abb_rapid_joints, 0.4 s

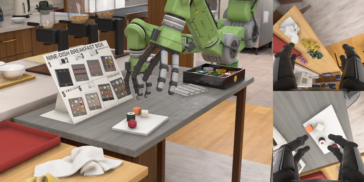R joints -38 16 31 61 126 140 23, 473 104 118, 0 -1 -100, -78 63 -1, 53, tips 18 -35 147, 18 34 146, -18 34 146, -18 -34 146. L joints 74 -10 79 66 127 154 2, 255 634 322, 27 26 -93, -69 72 0, 126, tips 18 74 147, 18 -74 147, -18 -74 147, -18 74 147. Torso joints 793. Base. Camera -78 1765 642, 30 -91 -28, -95 -32 0
T_ROB_R: MoveAbsJ [-37.7,16.2,30.8,61.2,125.8,139.7,22.7], vmax, fine, tool0;
T_ROB_R: g_MoveTo 52.8;
T_ROB_R: Set_thumb [18.4,-34.5,146.7];
T_ROB_R: Set_index [18.4,34.3,146.3];
T_ROB_R: Set_middle [-18.4,34.4,146.3];
T_ROB_R: Set_ring [-18.4,-34.5,146.2];
T_ROB_L: MoveAbsJ [74.2,-9.8,78.7,65.9,127.3,153.5,2.1], vmax, fine, tool0;
T_ROB_L: g_MoveTo 126.1;
T_ROB_L: Set_thumb [18.4,74.0,146.6];
T_ROB_L: Set_index [18.4,-74.1,146.5];
T_ROB_L: Set_middle [-18.4,-74.1,146.5];
T_ROB_L: Set_ring [-18.4,74.1,146.5];
Set_torso [793.0];
Set_base [0.0,0.0,0.0];

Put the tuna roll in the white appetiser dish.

T_ROB_R: MoveAbsJ [-39.9,22.7,21.6,58.2,133.9,128.3,31.7], vmax, fine, tool0;
T_ROB_R: g_MoveTo 53.2;
T_ROB_R: Set_thumb [18.4,-34.4,146.3];
T_ROB_R: Set_index [18.4,34.6,146.3];
T_ROB_R: Set_middle [-18.4,35.2,146.8];
T_ROB_R: Set_ring [-18.4,-35.1,146.7];
T_ROB_L: MoveAbsJ [74.2,-10.0,79.0,65.9,127.2,153.7,1.9], vmax, fine, tool0;
Set_base [0.0,-0.1,0.0];
